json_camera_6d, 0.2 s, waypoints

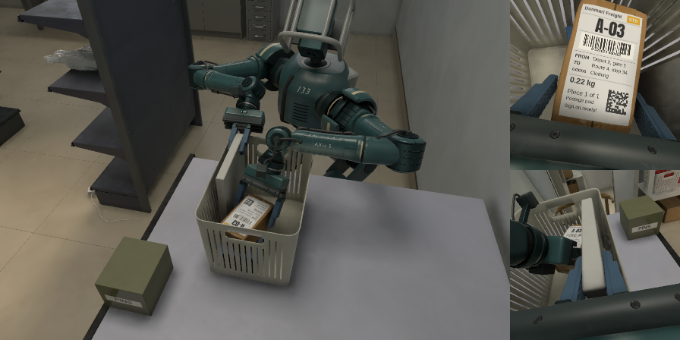R -51 -58 1011, -21 87 -44, -97 -14 18, 22. L -2 115 972, -30 93 20, -83 -36 43, 97. Camera 1567, -1 -75 -66
{"right": {"position": [-0.051, -0.058, 1.011], "rotation": [-0.096, -0.466, -0.880, -0.973, -0.142, 0.182], "gripper": 0.022}, "left": {"position": [-0.002, 0.115, 0.972], "rotation": [-0.470, 0.041, -0.882, -0.830, -0.361, 0.426], "gripper": 0.097}}

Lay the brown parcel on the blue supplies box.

{"right": {"position": [-0.051, -0.057, 1.011], "rotation": [-0.100, -0.469, -0.877, -0.973, -0.140, 0.185], "gripper": 0.011}, "left": {"position": [0.001, 0.093, 0.954], "rotation": [-0.468, 0.044, -0.883, -0.827, -0.373, 0.420], "gripper": 0.097}}
